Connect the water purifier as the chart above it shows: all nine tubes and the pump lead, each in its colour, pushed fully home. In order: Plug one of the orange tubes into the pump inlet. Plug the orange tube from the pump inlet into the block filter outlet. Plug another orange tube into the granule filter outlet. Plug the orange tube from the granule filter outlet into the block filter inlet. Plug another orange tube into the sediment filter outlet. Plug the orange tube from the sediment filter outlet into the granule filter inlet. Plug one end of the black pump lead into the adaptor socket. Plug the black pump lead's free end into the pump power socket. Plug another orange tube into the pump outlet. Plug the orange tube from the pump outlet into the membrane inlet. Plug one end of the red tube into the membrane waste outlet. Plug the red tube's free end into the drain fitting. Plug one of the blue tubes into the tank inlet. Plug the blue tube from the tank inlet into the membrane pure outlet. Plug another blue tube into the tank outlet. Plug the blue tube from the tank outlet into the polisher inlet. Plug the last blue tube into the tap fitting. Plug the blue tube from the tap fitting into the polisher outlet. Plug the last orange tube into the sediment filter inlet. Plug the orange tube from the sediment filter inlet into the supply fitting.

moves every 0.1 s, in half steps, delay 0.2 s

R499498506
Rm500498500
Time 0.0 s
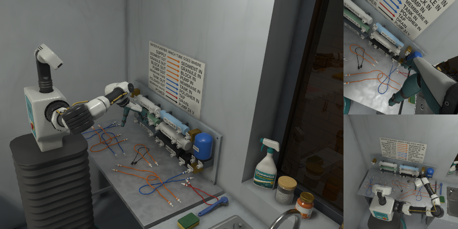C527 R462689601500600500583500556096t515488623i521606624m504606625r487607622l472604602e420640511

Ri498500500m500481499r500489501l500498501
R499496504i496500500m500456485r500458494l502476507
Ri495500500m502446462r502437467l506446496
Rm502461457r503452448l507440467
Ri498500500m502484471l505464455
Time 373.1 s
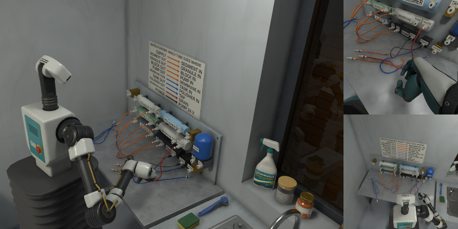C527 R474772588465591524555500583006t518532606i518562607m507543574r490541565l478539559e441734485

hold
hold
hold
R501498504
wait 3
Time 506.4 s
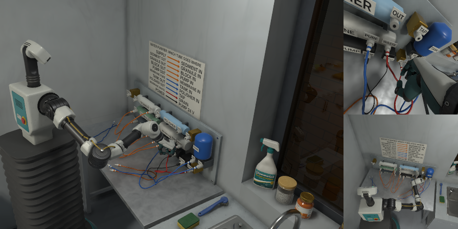C527 R503750624494600504596505527006t518532607i518562608m506543574r490540566l479539559e425712557

R411496569508440518500
R409496570514440519500
R411496571520442519500
R415498570525446518500
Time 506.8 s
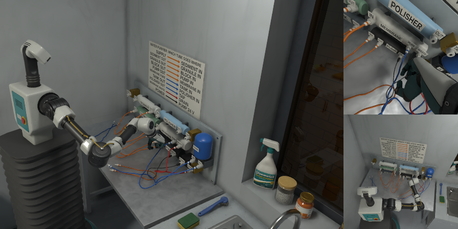C527 R483751638480598503574513566006t518532607i518562608m506543574r490540566l479539559e426711556

R420498565527450516500
R435498553525460516500
R455498539524470513500
R472498527518480510500
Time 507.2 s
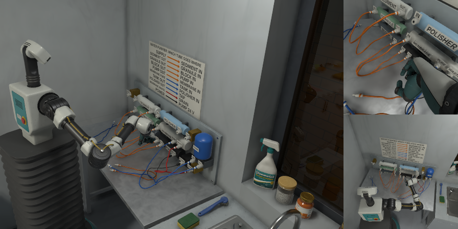C527 R466751651466594510544507589006t518532607i518562608m506543574r490540566l479539559e425716560

R485496513511488505500
hold
R498498502502498500500
hold
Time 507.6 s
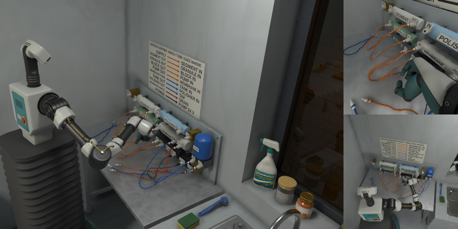C527 R462751654461591514534500594006t518532607i518562608m506543574r490540566l479539559e425717561

hold
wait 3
R497498503
hold
R500498502
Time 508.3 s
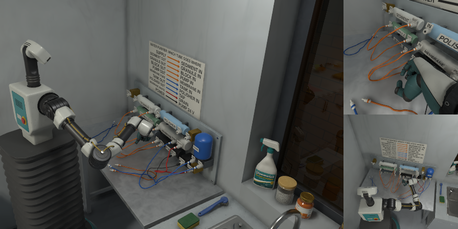C527 R462751654460591515534500594006t518532607i518562608m506543574r490540566l479539559e425718562

hold
R498498502
B500502496
B500509485
B500519471
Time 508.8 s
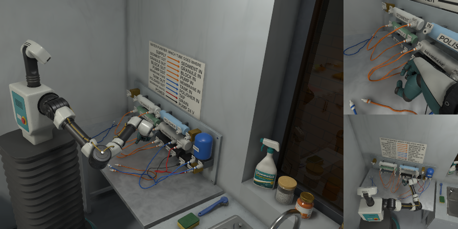C527 R462751655460591515534500594006t518532607i518562608m506543574r490540566l479539559e424718562

B500529457
B501538444
B502542436
B502545431
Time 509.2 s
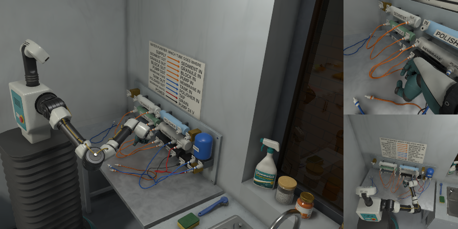C527 R457751647462591519543500590006t518532607i518562608m506543574r490540566l479539559e407719559

B502546430
B502543434
B502539440
B501531452
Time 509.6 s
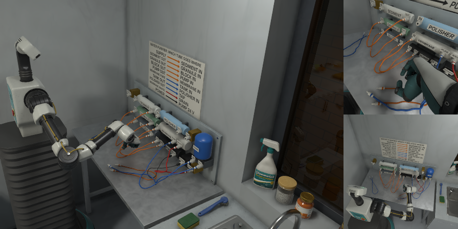C527 R443751633468591527563500578006t518532607i518562608m506543574r490540566l479539559e377718558

B500523465
B500512480
hold
hold
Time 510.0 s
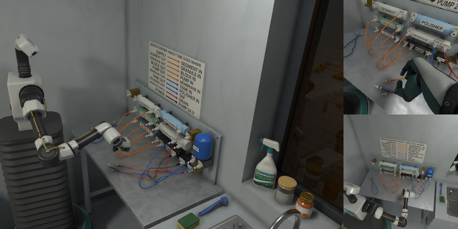C527 R435751628471591530571500570006t518532607i518562608m506543574r490540566l479539559e362718560

hold
hold
hold
hold
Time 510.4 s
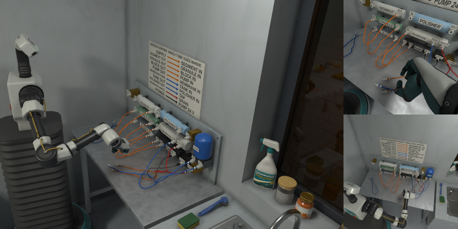C527 R436751627471591531571500570006t518532607i518562608m506543574r490540566l479539559e362718560

hold
hold
hold
hold
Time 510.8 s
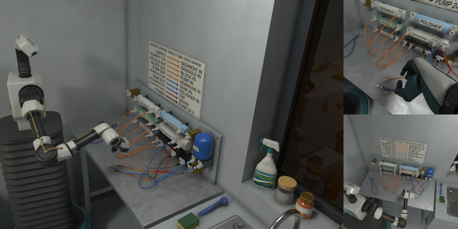C527 R436751628471591530571500570006t518532607i518562608m506543574r490540566l479539559e362718560

R495512503
R493524503498500498500
R496524501498500500500
R498514502500502502500
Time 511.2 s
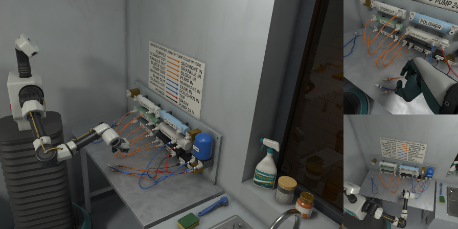C527 R435753628471591530571500570006t518532607i518562608m506543574r490540566l479539559e361720561

hold
R500500502
hold
hold
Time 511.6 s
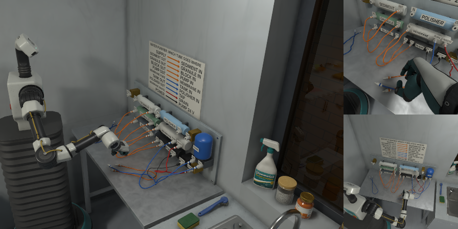C527 R435756628471591530572500569006t518532607i518562608m506543574r490540566l479539559e360721562

R495484505496492491500
R490482508493488486500
R484520515494490489500
R478566518498496498500
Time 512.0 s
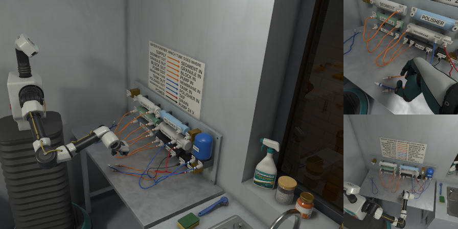C527 R435755628473592528569499572006t518532607i518562608m506543574r490540566l479539559e360720561

R478586518503502505500
R485582513505506507500
R490566510505506507500
R492548507503506507500
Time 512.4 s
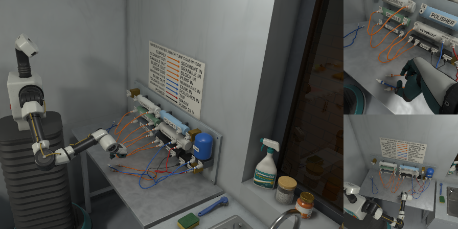C527 R431768631473592527568498573006t518532607i518562608m506543574r490540566l479539559e355732568

R495528503501504504500
R497516503500504502500
R500504502
hold
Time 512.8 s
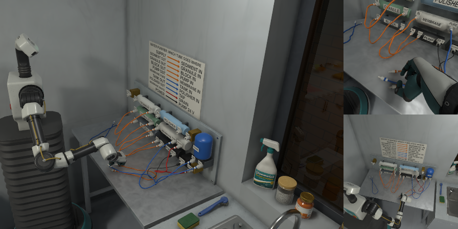C527 R430778632470591530571500570006t518532607i518562608m506543574r490540566l479539559e353736572

hold
hold
R489506512
R479518522
R473528529
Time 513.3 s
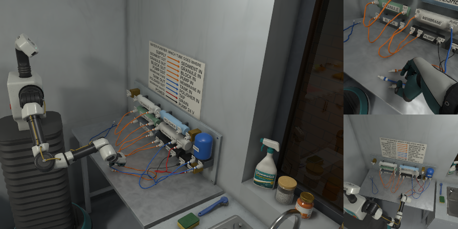C527 R430779632471591530572500570006t518532607i518562608m506543574r490540566l479539559e352737573

R473532529
R476538524
R482540517
R492534510
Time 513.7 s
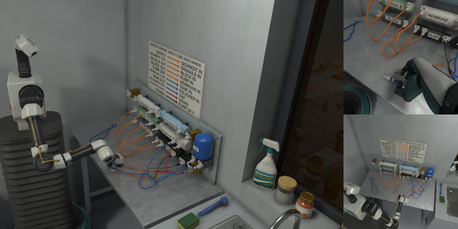C527 R424786638471591530572500570006t518532607i518562608m506543574r490540566l479539559e346743579

R497522505
hold
R500500502
Rt500501500
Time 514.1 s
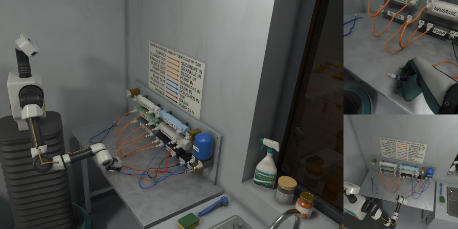C527 R423792639471591530572500570006t518532607i518562608m506543574r490540566l479539559e345745582

Rr500500501
hold
Rt499505500i500495500
hold
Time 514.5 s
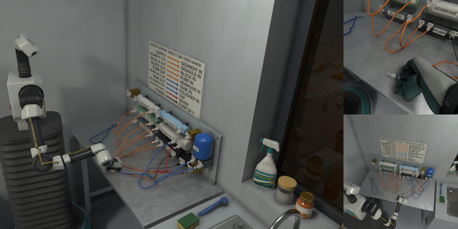C527 R423792639471591530572500570006t518532607i518562608m506543574r490540566l479539559e345745582

Ri501495500
Ri501495500
Rt500501500i501495500
Rt500499499i500497499
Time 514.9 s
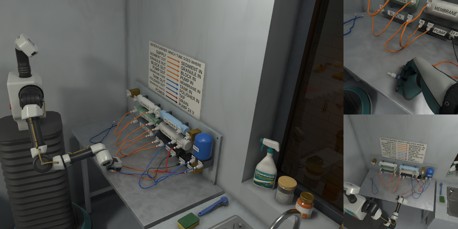C527 R423792639471591530572500570000t517537607i519556608m506543574r490540566l479539559e345745582

Rt501505496i501493495m500500498r500500498l500500498
Rt501510494i502489493m500500497r500500497
Rt501509495i502490494m500500497r500500497l501500497
R498490502t501505498i501494497m500500497r500500497
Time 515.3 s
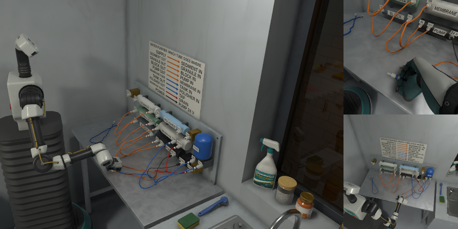C527 R423792639471591530572500570000t518536606i519554607m507544572r490540564l479539558e345745582

R498484502t500504498i500496498m500500497r500500497l501501498
R500476502m500500497r500500497l500501498
R500472502m500500497r500500497l500500498
R500468502m500500497r500500497l500500498
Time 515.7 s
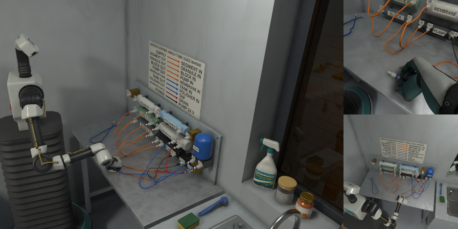C527 R423791639471591530572500570000t517536606i519553608m507544569r490540561l479540555e345744581

R498470502m500500497l500501498
R500476502m500500497r500501498l500501498
R500484502m500501498
R500490502m500501498l500501499
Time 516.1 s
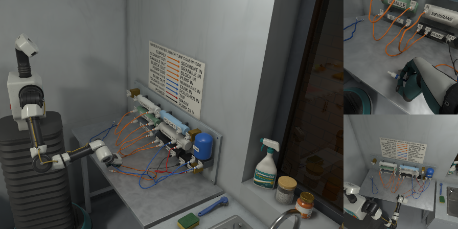C527 R423785639471591530572500570000t517536606i519553608m507544565r490540558l479540553e346742578

Rr499501499
Rl500501499
Rr500501499
R500494502r500502499
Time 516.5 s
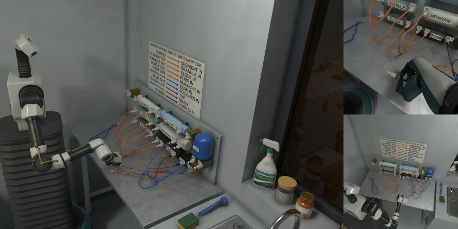C527 R423783639471591530572500570000t517536606i519553608m507545563r490541556l478542551e346742578

R500474502497498495500
R501446504494496489500
R506418510491496484500
R511396517489500483500
R519388527493512486500t501505498i501495498
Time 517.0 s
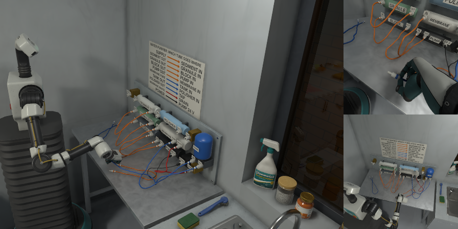C527 R423776639475593527570498571000t517536606i519553608m507545563r490543556l478542551e347740574

R527394535500524492500
R534404542511536498500t501506497i501494497
R541410548518546504500t501506497
R544422551522550511500t501507497
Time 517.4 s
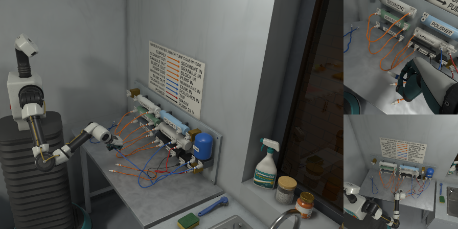C527 R428754645487595527578494562000t517536606i519553608m507545563r490543556l478542551e354740579

R542436550525550518500t501508496i502493496
R541448548526550522500t501509495i502492495
R541456546525550526500t501511495i501490494
R541462546524550530500t501512494i500489493
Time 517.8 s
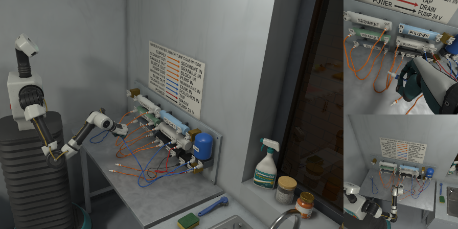C527 R438738656491588547596495529000t518536606i520553608m507545562r490543556l478542551e362746601

R541468546522548529500
R541472548520546531500
R541476548517546534500
R541482548513548536500
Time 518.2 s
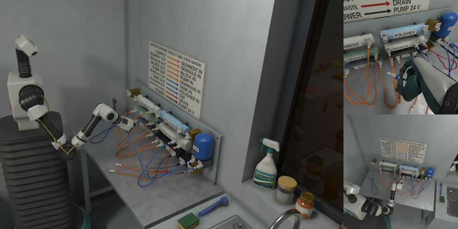C527 R448731666493576565599515493000t517537606i520553608m507545563r490543556l478542551e369744624

R543486548510548537500t501510495i501490494
R543490548506548536500t501511494i501489493
R545496549501548535500
R547504549494546536500
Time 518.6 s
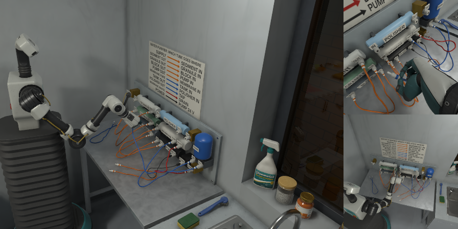C527 R457727677498568574583543463000t517537606i520553608m507545562r490543556l478542551e377735643

R547512547490544535500
R537514535488532526500
R524512524490520518500
R517506514494510509500t501510495i500490494
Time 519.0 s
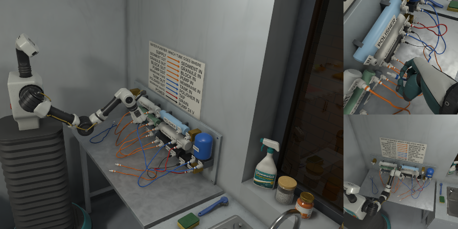C527 R468730687504571571553558439000t517537606i520553608m507545562r490543556l478542551e385720655

R514500513t501509495i500491495
R508496510t501506497i499494497
R505496507t500505497i496495497
hold
